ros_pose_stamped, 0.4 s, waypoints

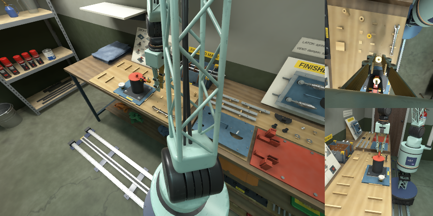R 405 -393 146, -1 -1 -100, 0 100 -1, 23. Base. Camera 24 144 678, 37 -56 -74, -83 -55 0
pose: {position: {x: 0.4045, y: -0.3932, z: 0.1461}, orientation: {x: 0.001, y: -1.000, z: 0.004, w: 0.004}}
gripper: {position: 0.0229}
base: {forward: 0.0000, left: 0.0000, turn_left: 0.000}

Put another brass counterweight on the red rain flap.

pose: {position: {x: 0.4556, y: -0.3904, z: 0.2100}, orientation: {x: 0.001, y: -1.000, z: 0.000, w: -0.001}}
gripper: {position: 0.0167}
base: {forward: 0.0000, left: -0.0001, turn_left: 0.000}
